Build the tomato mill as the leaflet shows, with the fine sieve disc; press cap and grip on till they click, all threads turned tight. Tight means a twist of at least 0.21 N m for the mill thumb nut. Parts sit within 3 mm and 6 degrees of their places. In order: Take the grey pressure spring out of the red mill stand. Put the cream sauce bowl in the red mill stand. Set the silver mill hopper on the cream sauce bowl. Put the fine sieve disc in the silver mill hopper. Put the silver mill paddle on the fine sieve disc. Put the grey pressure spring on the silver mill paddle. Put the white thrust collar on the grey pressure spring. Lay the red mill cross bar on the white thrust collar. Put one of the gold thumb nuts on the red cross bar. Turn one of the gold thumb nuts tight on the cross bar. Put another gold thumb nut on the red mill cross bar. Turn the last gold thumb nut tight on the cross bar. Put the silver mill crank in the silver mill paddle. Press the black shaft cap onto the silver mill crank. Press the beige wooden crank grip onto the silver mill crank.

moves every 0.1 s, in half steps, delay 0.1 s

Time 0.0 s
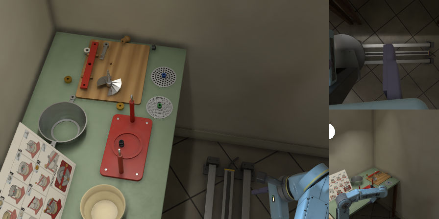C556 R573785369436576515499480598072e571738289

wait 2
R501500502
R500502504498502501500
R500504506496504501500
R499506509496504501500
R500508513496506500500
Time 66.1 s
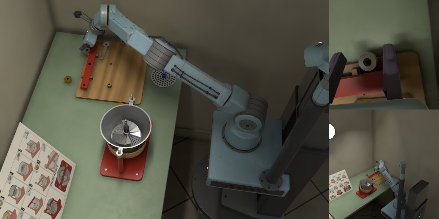C556 R424855573443582507514501599051e506801508

R506514487497506482500
R510516486495508476494
R512516485495510474500
R510518486495510476500
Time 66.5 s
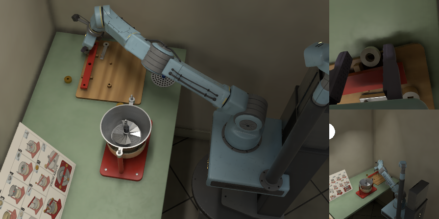C556 R426859571457590508519501598043e504805507

R506520487496506484500
R503524490499502492490
R500516496
R499506498
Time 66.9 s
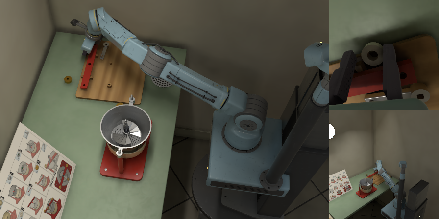C556 R427863568466594508523500597033e502809507

hold
R499500498
R499500498500500500467
hold
hold
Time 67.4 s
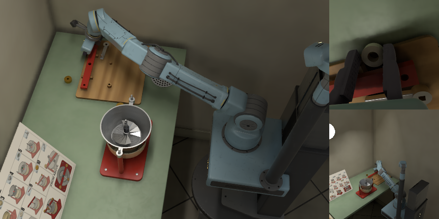C556 R427863568466594508523500597028e502810506

hold
R500498500
R496486501
R492470501
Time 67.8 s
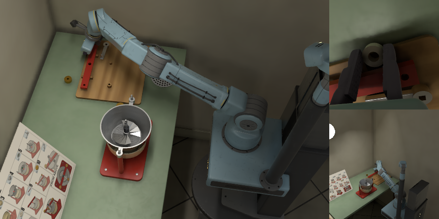C556 R427863568466594508523500597026e502809506

R494466502
R498468501
R500480500
hold
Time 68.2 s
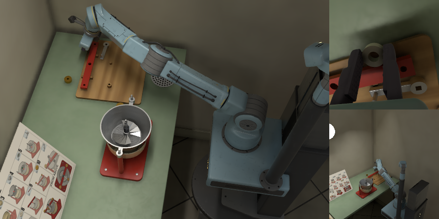C556 R426857568466594508523500597026e503809508

hold
R508492482
R519484459500498500500
R528474432500494500500e500436415
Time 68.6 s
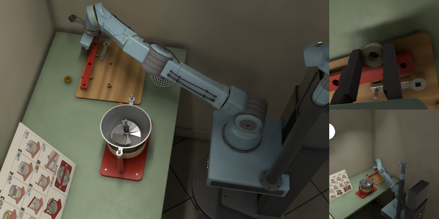C556 R427855567466594508523500597026e503806506

R533472417499494498500
R538466407499494498500
R539464409500494500500
R539466411500492500500
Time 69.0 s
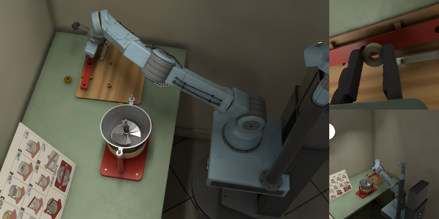C556 R434849550466594506519500598026e505791486

R539466409499492498500
R539466409499494498500
R537466410499494498500
R537464410499494498500
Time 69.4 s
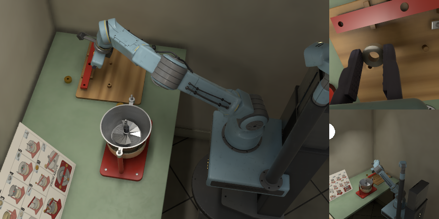C556 R443842530465594504513500599026e514777469

R537466410500494500500
R537466410500492500500
R539466409499492498500
R538466411500494500500
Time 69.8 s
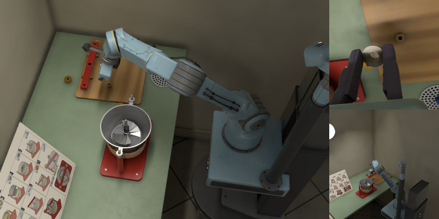C556 R451834510465594502508501600026e527766455

R537466410500494500500
R538466411499494498500
R537466410499492498500e566476454
R536464408500492500500
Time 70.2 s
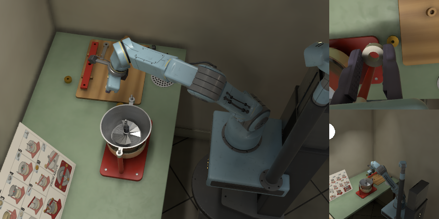C556 R460827490465594500503501600026e542758445

R537466410500494500500
R538466411500494500500
R538466411500494500500
R536468414500494500500
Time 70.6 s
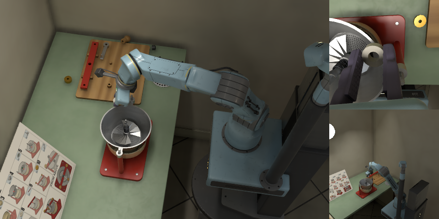C556 R468819470465594498498501600026e558753436

R534472419500492500500
R523492442
R512514468499498498500
R504514488
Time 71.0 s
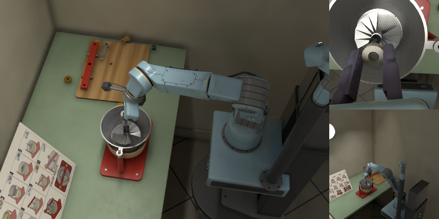C556 R476814453465594497493501600026e570751431

R501504497
hold
hold
R500506500
R499512498
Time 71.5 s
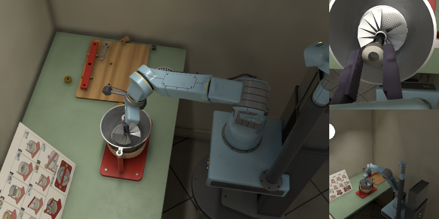C556 R476815452466594497493501600026e570751430

R499516498
R500516500
R500514500
R500510500
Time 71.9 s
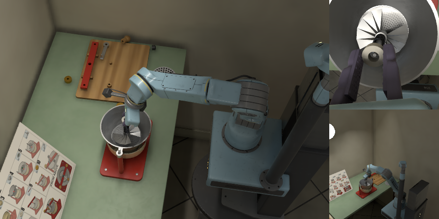C556 R476818452466594497493501600026e570752429

R500510500
R500510500
hold
hold
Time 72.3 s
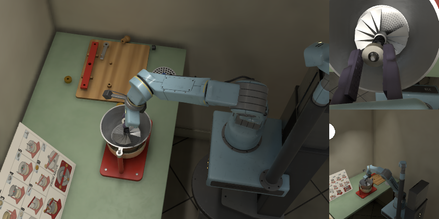C556 R476821452466594497493501600026e569753429

hold
R500512500
R501524502
R500526500
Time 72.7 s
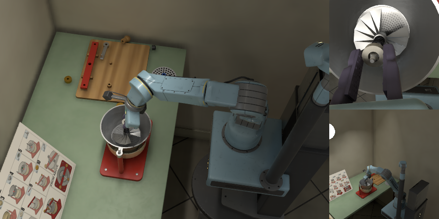C556 R476823452466594497493501600026e568753429

R500524500
R500518500
R500514500
hold
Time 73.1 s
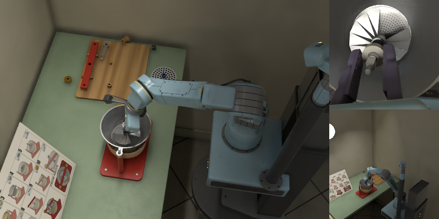C556 R476827452466594497493501600026e567754428

hold
R500502500500500500515
hold
hold
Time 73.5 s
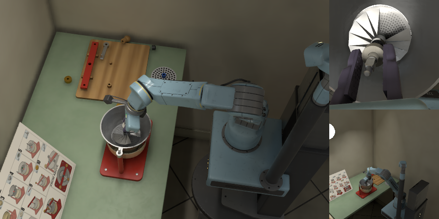C556 R476828452466594497493501600030e567754428

hold
R500496500
R500480506500496500500
R501466515500490500500
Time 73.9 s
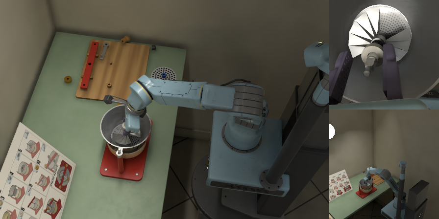C556 R476827452466594497492501600042e567754428

R507468525500476500500
R514480531501458502503
R519484544499442503503
R521482552499432503500
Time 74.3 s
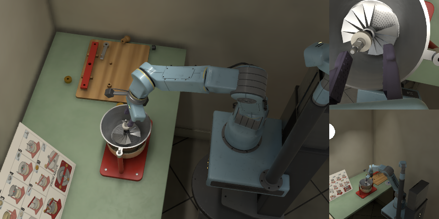C556 R478821458466593488468500595045e569748439

R523480556498428501500
R526480554498428501500
R524482553498430501500
R524480553498430501500
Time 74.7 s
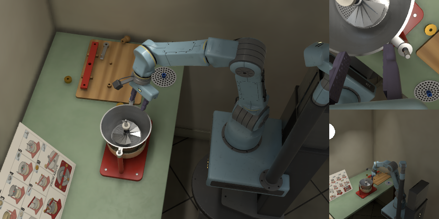C556 R483817470476593471424500565045e569743459

R520484554498430501500
R513488553496432501500
R503492554497430499503
R490496555497430499500
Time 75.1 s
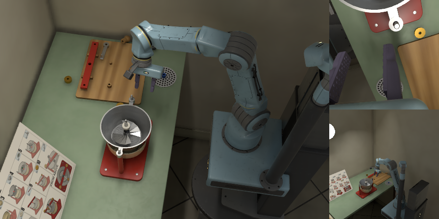C556 R487813482492592461402500518045e562744466

R482500556497430499500
R480500561497426499500
R479500563496424500500
R478500566496422500500
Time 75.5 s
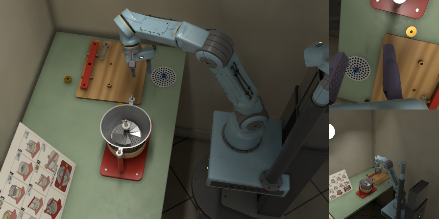C556 R483813495515591462407500464048e547750472

R478502566497422499500
R478500566499422498503
R476502567499422496500
R475502565497424497500
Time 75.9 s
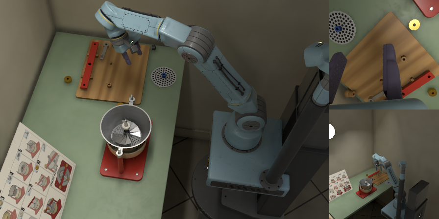C556 R478813510535590475443500418051e533759483

R473506565497422499500
R465522556499422498500e459540515
R457536546501422497500
R449548536501422497500
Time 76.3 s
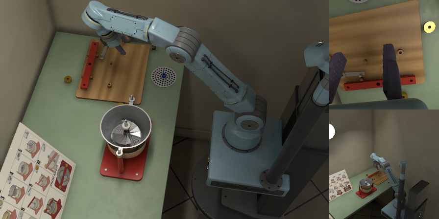C556 R471816522545589498498499400051e524768491

R449552534501422497500
R447556530503422497500
R443558530502420499500
R443556530502422499500
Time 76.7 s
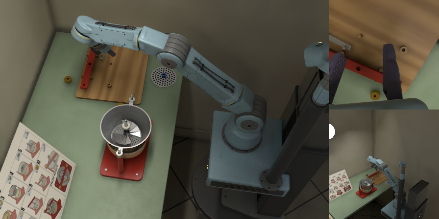C556 R460828530540588525554499416051e517776491

R443556530504422499500
R441554526504422500500
R444550523503428501500
R452544520503438501500
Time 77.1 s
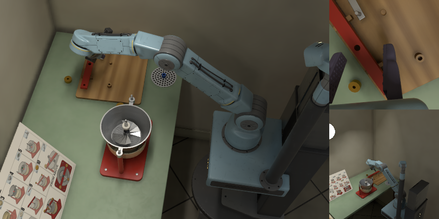C556 R447839537520587544591500458051e514779492

R462540514503452501500
R477538506501470502500
R488536502500484500500
R496520501500494500500
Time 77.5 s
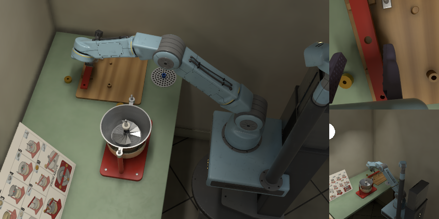C556 R440848540506587549599500488051e513781494

R497506499
hold
hold
R498512507500500500497
R493524515500500500492
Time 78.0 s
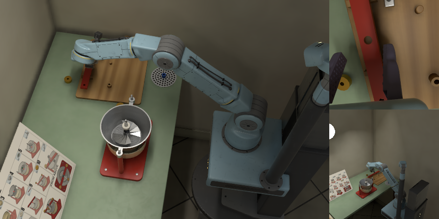C556 R440850540505587550599500489051e513782495

R489536521
R488538519
R490536512
R494526507499500503490
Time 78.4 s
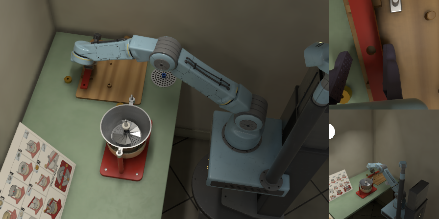C556 R438857543506587550599500489043e510787497

R496512501
R498504501
hold
R500500500500500500467
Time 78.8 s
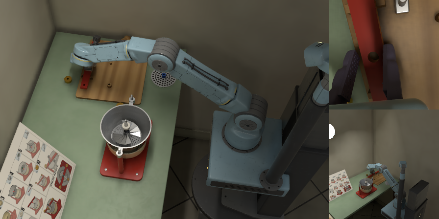C556 R437860544505587549599501489033e509789498

hold
hold
hold
R500498500
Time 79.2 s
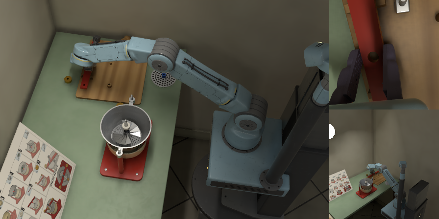C556 R437860544505587549599501489028e509789498

R500486500
R500472500
R500468500
R500472500
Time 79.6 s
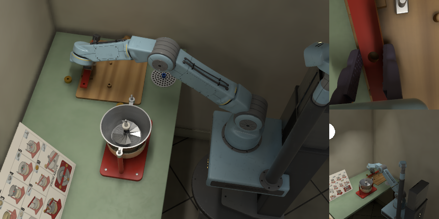C556 R437858544505587549599501489027e509788498

R500482500
hold
hold
R504492494500508500500
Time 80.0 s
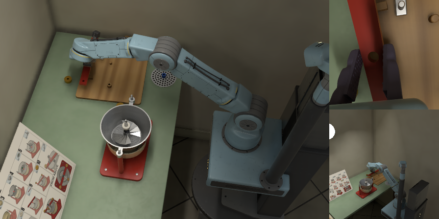C556 R437854544505587549599501489027e510787498

R512480487500518500500
R521464475502530499500
R528452466502542499500
R536438459500554500500
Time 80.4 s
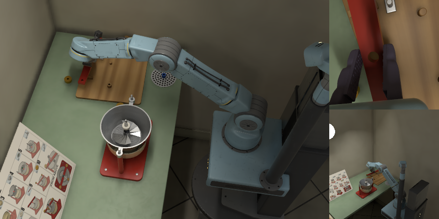C556 R440850541511587548597501476027e510786495

R543426450500564500500
R546420445500568500500
R547418442499570498500
R547418442499572498500
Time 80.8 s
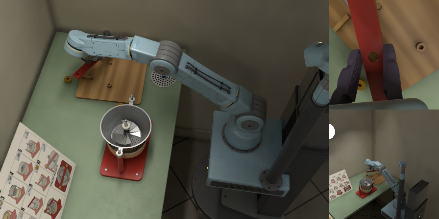C556 R448835531531587538577501436027e511783489

R546420440499572498500
R545428436499570498500
R543436433499572498500
R540458423500574500500
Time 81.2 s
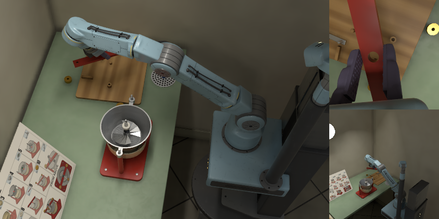C556 R458818518547587516534500406027e512780485

R537482416500574500500
R535494410499574498500
R532498409499574498500
R534500406499574498500
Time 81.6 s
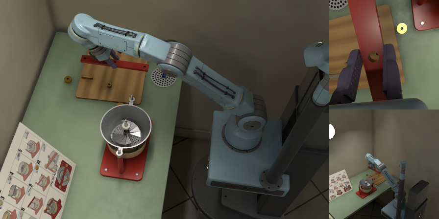C556 R466812500548587489479500402027e518772478

R531500410500574500500e539468415
R527500411500574500500e537476405
R524498408499576498500e537484399
R512498412499572498500
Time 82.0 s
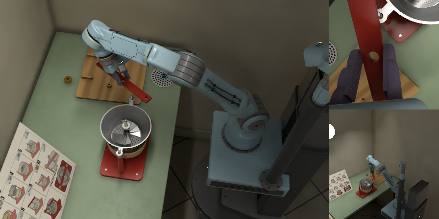C556 R473812480535586463429499430027e527765460

R501500410500572500500
R495500412500570500500
R495498417500568500500
R494498432500558500500
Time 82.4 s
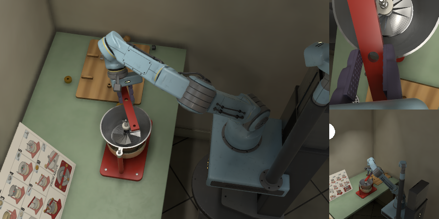C556 R474812461511586450403499477027e534767437

R495500446500544500500
R496512467499528498500
R498522484500514500500
R498518494
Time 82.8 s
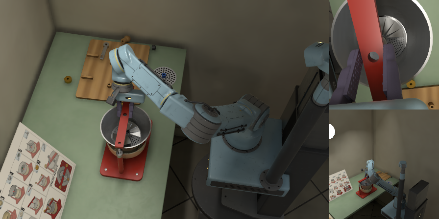C556 R473813448494586449401500511027e537776420

R501506497
hold
hold
R503510501
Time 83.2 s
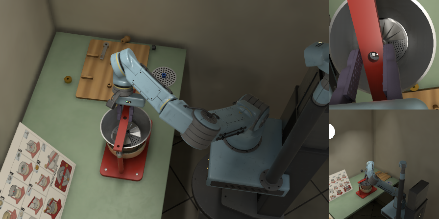C556 R473815447492586449401499514027e536778418

R504520500
R504518499
R502512499
R500508500
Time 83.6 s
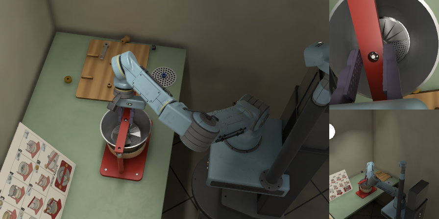C556 R474819447492586449401499513027e536780416

R500508500499502498500
hold
hold
hold
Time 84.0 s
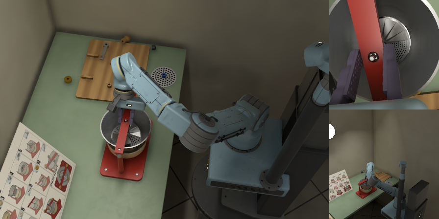C556 R474820447493586449401500514027e535780416

R500512500
R500522500
R500520500
R500516500
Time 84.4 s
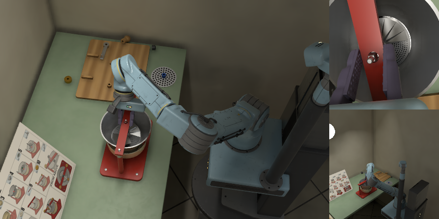C556 R474823447493586449401500514028e535782415

hold
hold
R500502500500500500514
hold
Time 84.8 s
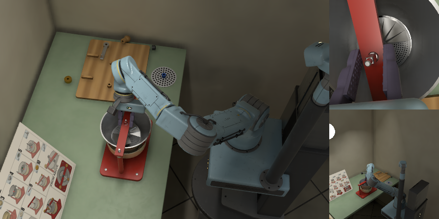C556 R474825447493586449401500514028e534783415

hold
hold
R500496500
R496480501500502500500
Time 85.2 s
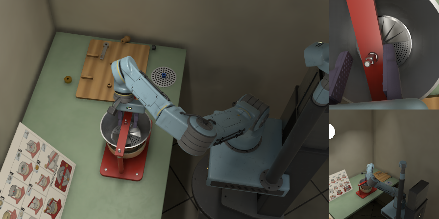C556 R474825447493586449401500514042e534783415

R491462505500506500500
R486458514502520499500
R479462523504536499500e494508500
R469468533504552499500e483522495
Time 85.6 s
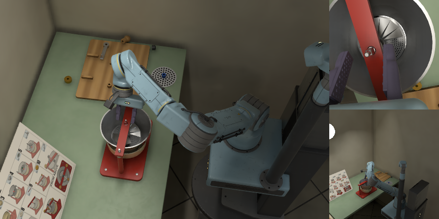C556 R471817449488586451403500525042e534781416

R463474544504562499500e473534495
R457486550506568498500e460552496
R456496553505570496500e453562500
R456500555503570497500e449566506
